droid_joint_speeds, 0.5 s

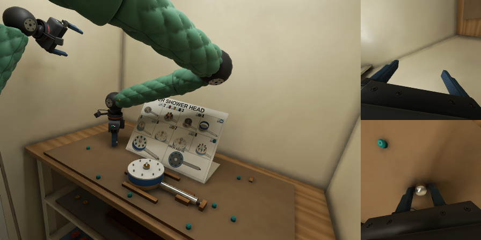R joints 67 48 -103 105 -115 66 -35, 662 -234 31, 0 0 -100, 99 17 0, 42. L joints 13 -5 -29 136 -11 -73 65, 665 -44 473, 93 -31 -22, 0 58 -82, 110. Torso joints 924. Base. Camera -244 -488 486, 95 -6 -32, -2 -99 12

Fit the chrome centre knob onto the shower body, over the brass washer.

[-0.01, 0.00, 0.00, 0.00, 0.00, 0.00, 0.00, 0.83, 0.00, 0.00, 0.00, 0.00, 0.00, 0.00, 0.00, 0.00, 0.000, 0.000, 0.000, 0.000]
